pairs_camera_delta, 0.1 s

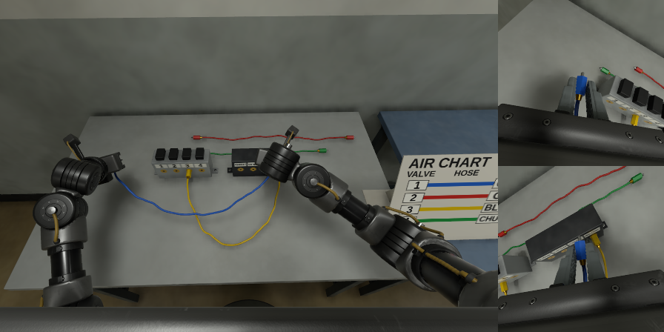R 80 -19 758, 6 -5 100, 97 24 -4, 16. L -419 -16 746, -17 -19 97, 95 -29 11, 16. Base. Head 0 55. Camera 787, 0 -58 -82

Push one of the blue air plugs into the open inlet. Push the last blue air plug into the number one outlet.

R: position x=-22 y=+33 z=+35 rotation rx=+1.0 ry=-9.2 rz=-0.9 grip=-16 | L: position x=+41 y=+31 z=+35 rotation rx=+1.5 ry=+8.5 rz=+0.8 grip=-16 | base forward=+0 left=+0 turn_left=+0.0 | head pan=-0.1 tilt=+0.0
